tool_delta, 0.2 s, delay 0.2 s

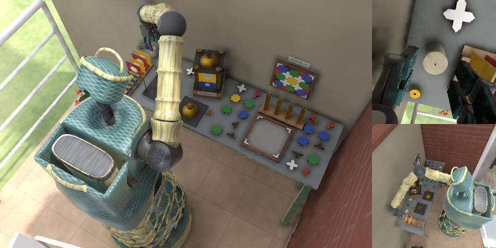R -294 1567 1426, 0 100 0, -51 0 -86, 52. Base. Camera 1678, -5 87 49, 100 6 0

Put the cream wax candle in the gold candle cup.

R502501524
